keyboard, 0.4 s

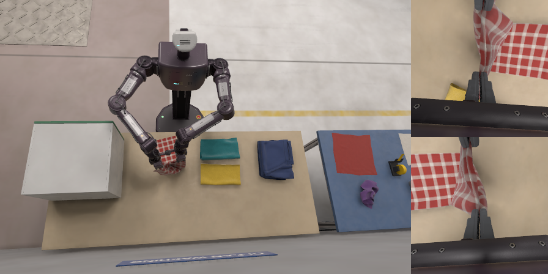R -119 1627 368, 21 97 -15, 29 -21 -93, 2. L -10 1627 405, -9 97 -24, -29 21 94, 2. Base. Camera 2686, 10 94 33, 99 -10 0

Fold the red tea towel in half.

R> x2 L> x2
